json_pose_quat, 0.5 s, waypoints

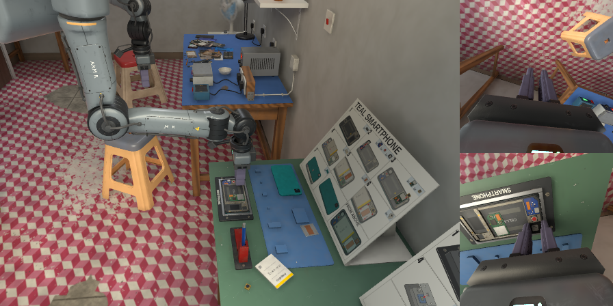R 317 -478 26, 1 -1 -100, 77 64 0, 21. L 455 70 167, -1 0 -100, 62 79 -1, 15. Base. Camera -405 -906 721, 68 44 -58, 56 -83 3
{"right": {"position": [0.317, -0.478, 0.026], "rotation": [0.006, 0.423, 0.906, -0.001], "gripper": 0.021}, "left": {"position": [0.455, 0.070, 0.167], "rotation": [0.003, -0.326, -0.945, 0.002], "gripper": 0.015}, "base": [0.000, 0.000, 0.000]}

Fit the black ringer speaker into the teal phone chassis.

{"right": {"rotation": [0.007, 0.423, 0.906, -0.001], "gripper": 0.028}, "base": [0.000, 0.000, 0.001]}
